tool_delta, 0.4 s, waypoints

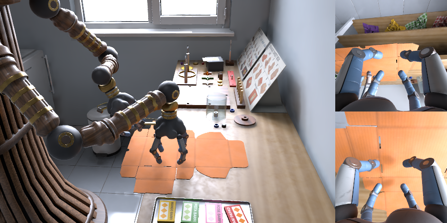R -11 758 1095, 0 100 0, 76 0 65, 94, tips 0 -57 179, 57 0 179, 0 57 179, -56 0 179. L -170 732 1283, 46 88 -7, -48 32 82, 73, tips 0 48 177, 45 0 177, 0 -45 177, -45 0 177. Base. Camera 799, -1 45 89, 100 3 0

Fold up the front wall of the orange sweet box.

R500500500500500500501t500500500i500500500m500500500r500500500 L552501522513480489495t500500502i502500503m500498503r498500503
